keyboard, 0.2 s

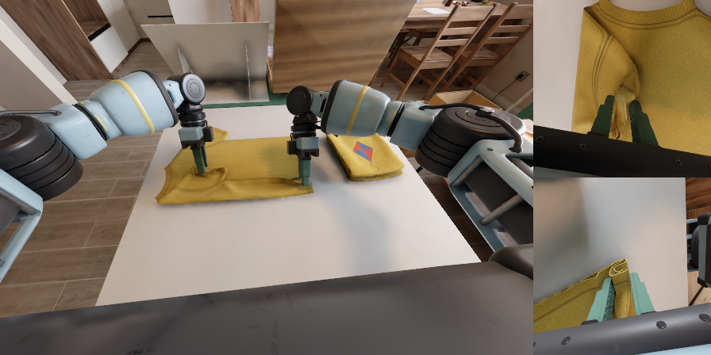R 107 417 290, 6 76 -64, 6 -65 -76, 24. L -191 413 337, 4 88 -47, -8 47 88, 24. Base. Head -6 54. Camera 1245, 0 81 58, 100 0 0

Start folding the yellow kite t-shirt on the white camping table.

R> a1 r6 w10 i2 L> a1 r7 w7 i2
